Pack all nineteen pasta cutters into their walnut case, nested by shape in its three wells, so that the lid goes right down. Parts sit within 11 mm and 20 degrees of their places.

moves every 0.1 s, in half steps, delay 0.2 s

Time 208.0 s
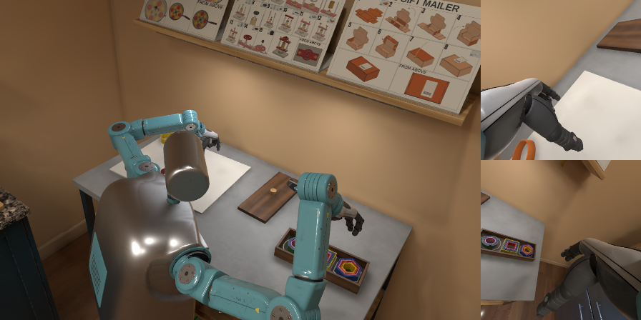C535 R572680431500600500589500545096t515488623i521606624m504606625e541688377 L477751632500600500435500424062t515505624i515401625m506456575e391715593

L420500582502482501500e482500487
L419500580502482501500e485502490
L422500580500480500500
L422500580500480500500
L422502580502482501500
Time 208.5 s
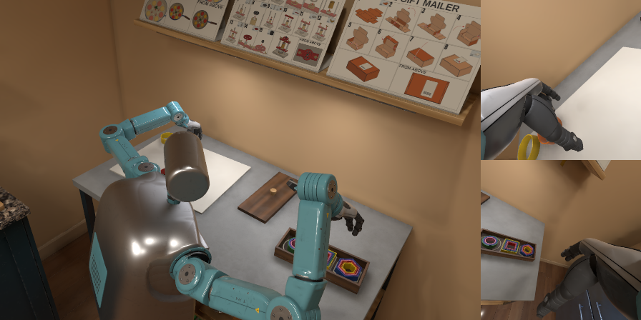C535 R572679431500600500589500545096t515488623i521606624m504606625e541688377 L456751653500600499448500415062t515505624i515401625m506456575e387716589

L420502582502482501500
L420502582502482501500
L423502579503484500500
L427508574503486500500
L444528558502490501500
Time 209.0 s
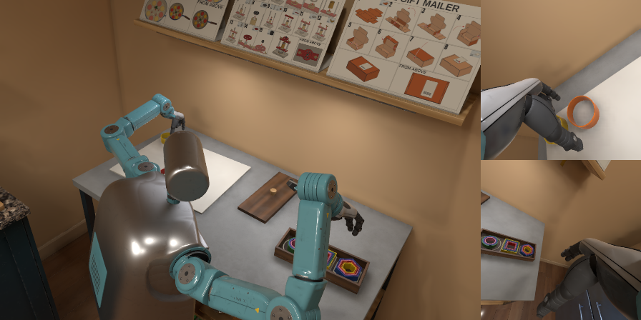C535 R572680431500600500589500545096t515488623i521606624m504606625e541688377 L435752674500600499462499407062t515505624i515401625m506456575e390715592

L466544539502494501500
L483542520
L493530508
L499516502
hold
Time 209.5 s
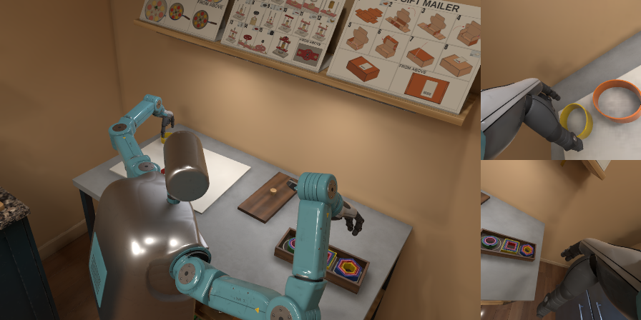C535 R572680431500600500589500545096t515488623i521606624m504606625e541688377 L425759685500600500468500405062t515505624i515401625m506456575e394715594

hold
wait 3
L501500498
hold
hold
hold
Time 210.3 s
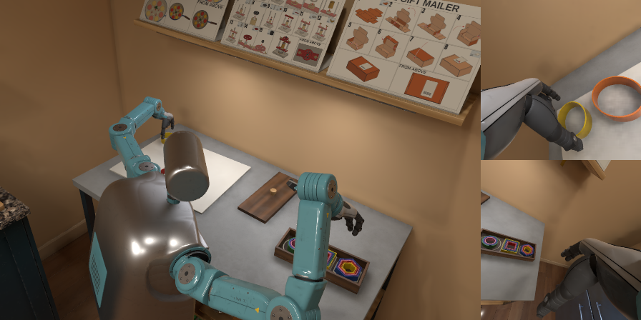C535 R572680431500600500589500545096t515488623i521606624m504606625e541688377 L425761685500600500468500405062t515505624i515401625m506456575e394715594

L500520500t500494500i500506500
L500538500t500489500i500511500
L500536500t500488500i500512500
L500522500t500489500i500510500
L500510500t500497500i500503500m500500499
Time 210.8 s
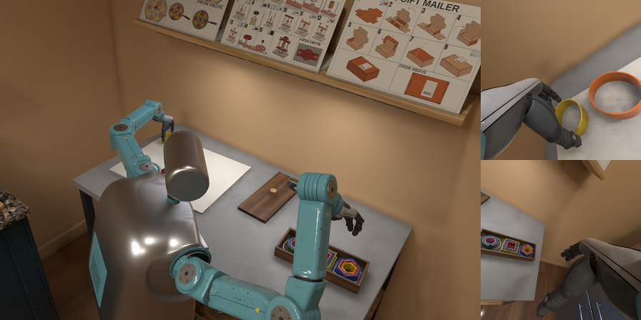C535 R572680431500600500589500545096t515488623i521606624m504606625e541688377 L425766685500600500468500405048t515496624i515411625m506456575e394716594

Lt500494501i500506501m501500497
Lt501491500i501510500
Lm500500497
Lt501489500i501510500m500500497
Li500510500m500500497
Lm500500497
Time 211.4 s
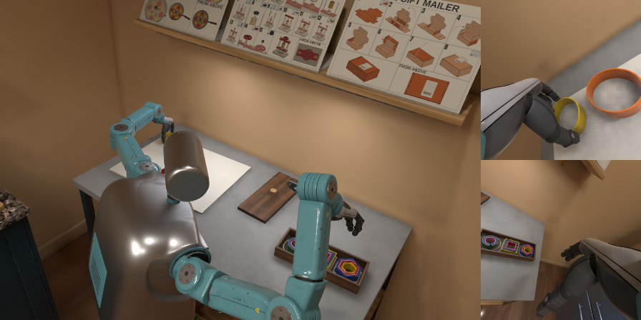C535 R572680431500600500589500545096t515488623i521606624m504606625e541688377 L425767685500600500468500405046t515495624i516412625m506456571e394716594

L500498500m500500497
L500488500
L500466500m500500497
L500440500
L511424491m500500497
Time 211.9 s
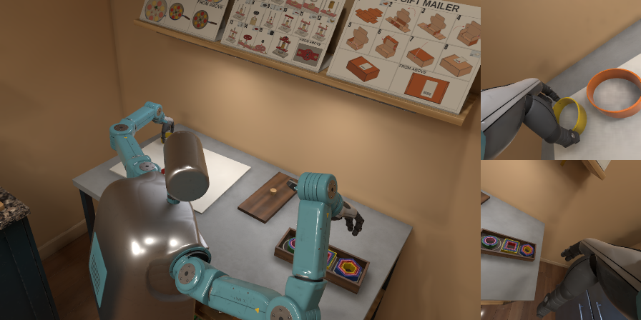C535 R572680431500600500589500545096t515488623i521606624m504606625e541688377 L425766685500600500468500405046t515495624i515412625m506456567e394715594

L531420477500502500500e496500499
L553438458500504500500e488502492
L573468441499506502500m500499498e485506492
L586492429499508502500e482502487
L590500427500512500500e487498491
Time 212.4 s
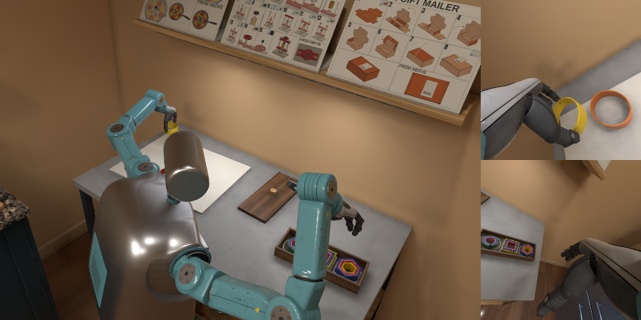C535 R572680431500600500589500545096t515488623i521606624m504606625e541688377 L432749679500600500467500406046t515495624i515412625m506456564e392715593

L590502425500512500500e494502498
L590500425498512499500e504498501
L589500423498514499500e509500508
L589504423497514500500
L589500423498512499500
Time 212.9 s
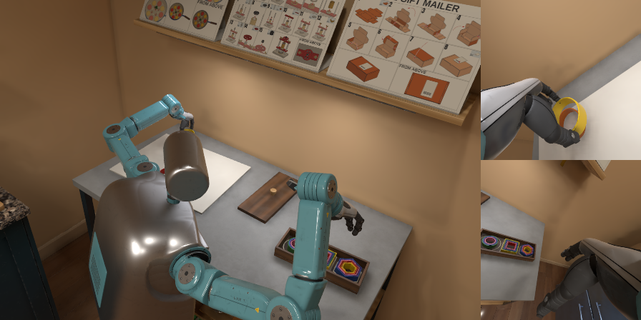C535 R572680431500600500589500545096t515488623i521606624m504606625e541689377 L456748660500600501458500409047t515495624i515412625m506455562e391715592

L586504421497512500500
L584502422498514499500
L583500421498514499500
L582500418500512500500
L582500418500512500500
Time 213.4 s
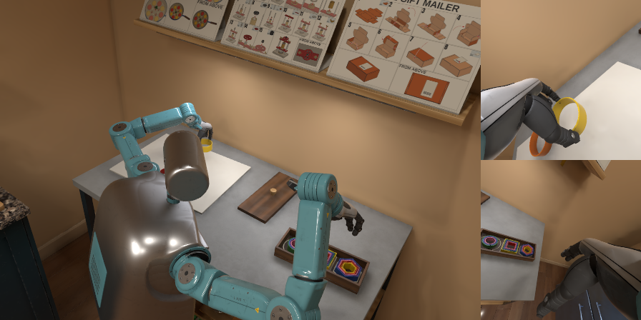C535 R572680431500600500589501545096t515488623i521606624m504606625e541688377 L478749640500600500447500415047t515495624i515412625m506455562e398715597

L579502415497512500500
L578500414498512499500
L576500413500514500500
L576502413500514500500
L575502411500512500500
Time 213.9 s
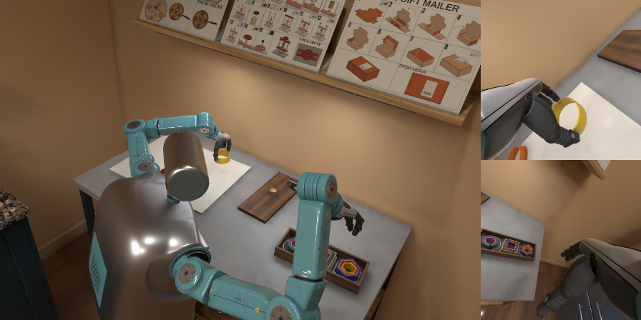C535 R572680431500600500589500545096t515488623i521606624m504606625e541688377 L499749618500600500438500421047t515495624i515412625m506455562e414714602

L572500409498512499500e581494510
L570500408498512499500e587490504
L568500408500514500500
L566500406500514500500
L565500405500512500500
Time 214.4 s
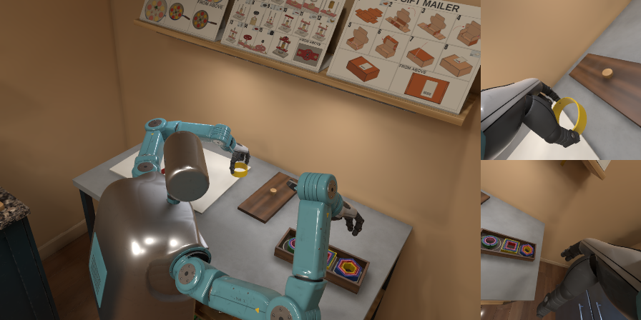C535 R572679431500600500589500545096t515488623i521606624m504606625e541688377 L519749594500600500430500429047t515495624i515412625m506455562e436713604

L564502402497512500500t499490500e599492478
L563502401498512499500e597490471
L562500402500512500500e594490465
L559500403500512500500
L559500400500514500500
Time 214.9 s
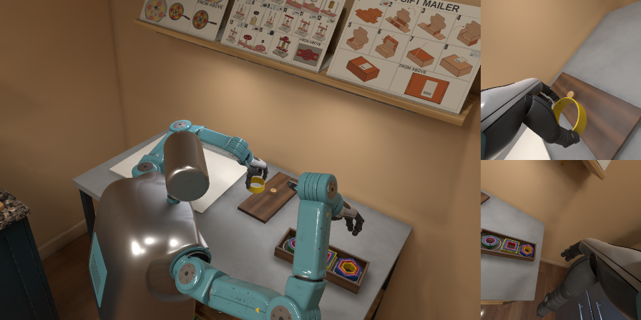C535 R572680431500600500589501545096t515488623i521606624m504606625e541688377 L535749569500600500422500437047t515495624i515412625m506455562e462712598

L557502398498514499500
L554502399498512499500
L553500397498512499500e576492434
L553500397501512498500e572488427
L553500397501512498500e567492423
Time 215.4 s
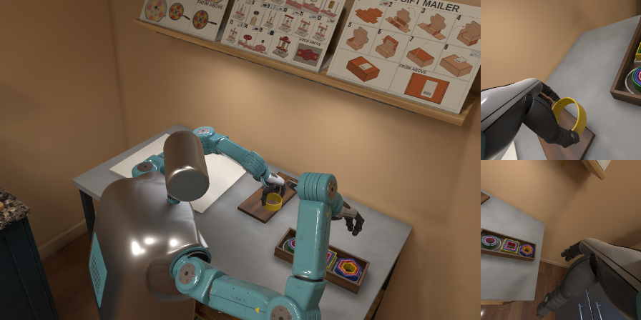C535 R572680431500600500589500545096t515488623i521606624m504606625e541688377 L550749543500600499416499446047t514495624i515412625m506455562e484711584

L553500397498510499500e561496418
L553502397498508499500e557494411
L546508408498506499500
L536522425
L524532452501502498500
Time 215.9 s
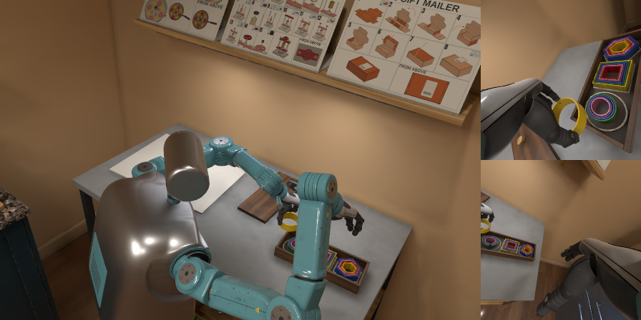C535 R572680431500600500589500545096t515488623i521606624m504606625e541688377 L564750516499600499411499454047t514495624i515412625m506455562e500709562

L511530475501502498500t502490500
L505524491
L501516498498500499500
L500508500
hold
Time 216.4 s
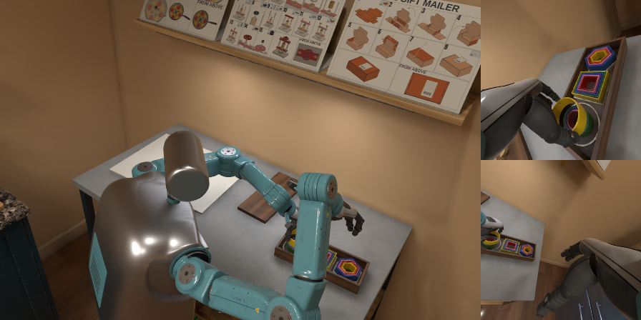C535 R572680431500600500589500545096t515488623i521606624m504606625e541688377 L569757507500600500411500455047t516495624i515412625m506455562e503713555

hold
L502504501t499490500
L502510501502500501500
L500514500
L500516500502500501500
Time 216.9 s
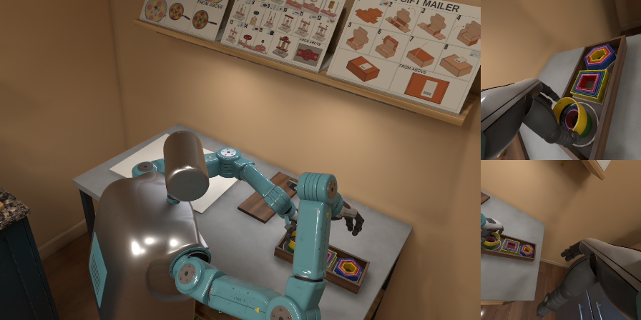C535 R572680431500600500589500545096t515488623i521606624m504606625e541688377 L569758507500600500411500455047t515495624i515412625m506455562e503714555

L500518500
L500522500
L500526497
L500528497
L500524500
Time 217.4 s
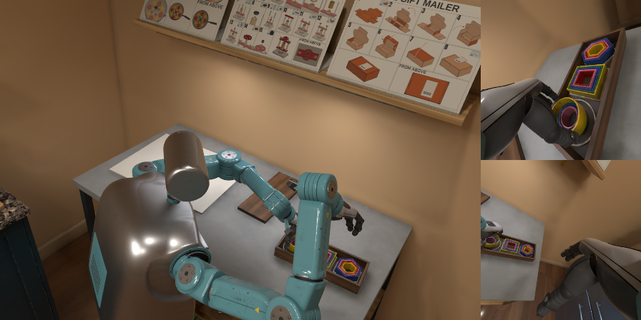C535 R572680431500600500589500545096t515488623i521606624m504606625e541688377 L569763507499600501411500455047t515495624i515412625m506455562e503717555

L500516500
hold
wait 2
Lt500495500i500505500
Lt501500500i500500501
Lt500501500i500499500
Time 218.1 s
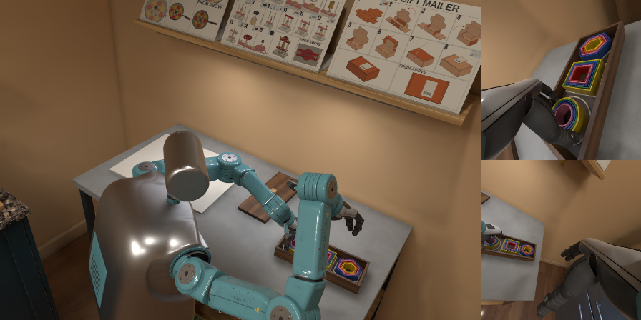C535 R572680431500600500589500545096t515488623i521606624m504606625e541688377 L569767507499600501411500455050t515497624i515410625m506455562e503719555

Lt500502500i500499500
Lt500502500i500498500
L500498500t500503500i500497500
L500488500t500508500i500491500m500501504
L499474502t500513499i500489499m500502507
L499454504t500512499i500488498m500501508e499468504
L496438510m500501507
L484438539i501496499m500500505
L469452571
